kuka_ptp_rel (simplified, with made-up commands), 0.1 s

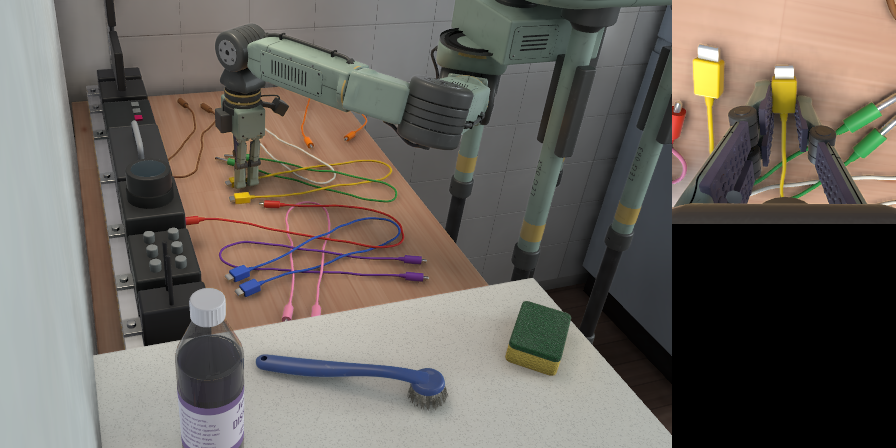R joints -57 107 83 115 -108 -89 -67, 659 -18 21, 0 0 -100, 15 -99 0, 17. Torso joints 577. Base. Camera 931 1130 714, -31 -77 -56, -94 33 7

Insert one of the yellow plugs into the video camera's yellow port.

PTP_REL {A1 -0.13, A2 0.45, A3 -1.06, A4 -0.67, A5 -0.82, A6 -0.93, A7 0.46}
GRIP(0.3)
